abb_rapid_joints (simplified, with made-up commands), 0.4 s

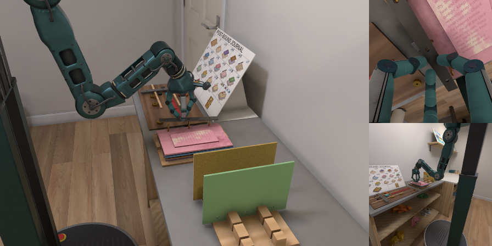R joints -4 7 119 11 -87 162, 453 43 88, 1 -3 -100, -91 -41 1, 19, tips 0 -16 150, 18 10 152, -14 8 151. Torso joints 696. Base. Camera 212 -948 630, 21 84 -49, 97 -25 0
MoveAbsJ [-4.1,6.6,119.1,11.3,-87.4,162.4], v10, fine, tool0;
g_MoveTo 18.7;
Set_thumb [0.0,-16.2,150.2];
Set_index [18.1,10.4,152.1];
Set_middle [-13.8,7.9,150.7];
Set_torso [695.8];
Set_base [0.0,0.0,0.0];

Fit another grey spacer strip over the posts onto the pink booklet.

MoveAbsJ [-3.5,6.6,119.3,12.3,-87.9,161.2], v10, fine, tool0;
g_MoveTo 4.3;
Set_thumb [0.0,-16.0,150.1];
Set_index [11.9,6.9,149.2];
Set_middle [-10.7,6.2,149.2];
